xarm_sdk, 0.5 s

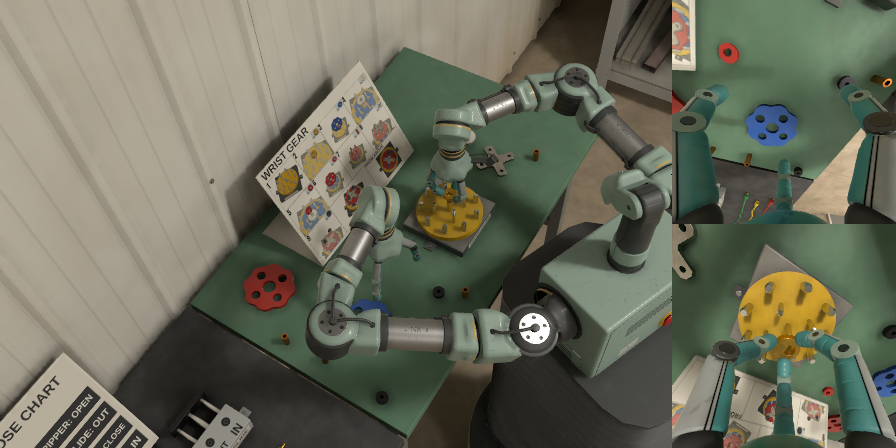R 487 38 113, 0 0 -100, -37 93 0, 26, tips 0 -18 146, 20 11 147, -20 11 147. L 409 292 126, 0 0 -100, -32 -95 0, 135, tips 0 75 147, 65 -37 147, -65 -38 147. Base. Camera -390 770 1676, 51 -24 -82, -56 -82 -11
right.set_servo_cartesian([486.9, 37.8, 112.7, 179.7, 0.1, -158.5])
right.set_gripper_position(158)
right.move_thumb(0.0, -17.7, 146.3)
right.move_index(20.2, 11.5, 146.7)
right.move_middle(-19.7, 11.4, 147.0)
left.set_servo_cartesian([408.6, 292.1, 126.3, -180.0, -0.2, -18.5])
left.set_gripper_position(806)
left.move_thumb(0.0, 75.5, 146.8)
left.move_index(65.3, -37.4, 146.7)
left.move_middle(-65.4, -37.7, 146.7)
base.move(0.0, 0.0, 0.0)

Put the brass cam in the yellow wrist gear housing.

right.set_servo_cartesian([487.2, 36.8, 91.2, 179.0, 0.1, -159.0])
right.set_gripper_position(69)
right.move_thumb(0.0, -10.8, 143.4)
right.move_index(7.5, 6.9, 141.7)
right.move_middle(-6.5, 5.9, 141.1)
left.set_servo_cartesian([408.8, 291.7, 126.3, -179.9, -0.2, -18.5])
left.move_thumb(0.0, 75.4, 146.9)
left.move_index(65.7, -37.5, 146.6)
left.move_middle(-65.7, -37.8, 146.6)
base.move(0.1, -0.1, 0.0)
